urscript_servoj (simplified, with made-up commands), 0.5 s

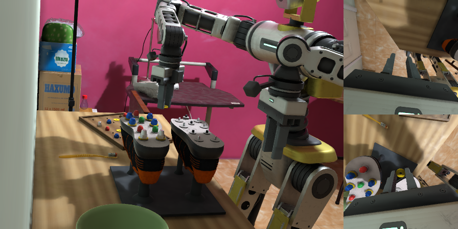R joints 104 42 -108 120 -85 78 -47, 369 -138 998, 1 0 -100, -84 -54 0, 24. L joints 45 83 -34 123 -88 102 30, 330 359 1047, 0 0 -100, -14 -99 0, 30. Torso joints 463. Base. Camera 892 1043 1350, -41 -87 -28, -91 39 12
right: servoj([1.8164, 0.7249, -1.8853, 2.0889, -1.4890, 1.3532, -0.8161])
right: rq_move(199)
left: servoj([0.7852, 1.4474, -0.5925, 2.1494, -1.5352, 1.7814, 0.5201])
left: rq_move(184)
set_torso([0.463])
set_base([0.000, 0.000, 0.0000])

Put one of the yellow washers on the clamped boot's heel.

right: servoj([1.8478, 0.3135, -1.7222, 1.8615, -1.3408, 1.4361, -1.0990])
right: rq_move(204)
left: servoj([0.7864, 1.4475, -0.5916, 2.1488, -1.5334, 1.7820, 0.5198])
set_base([0.000, 0.000, -0.0002])
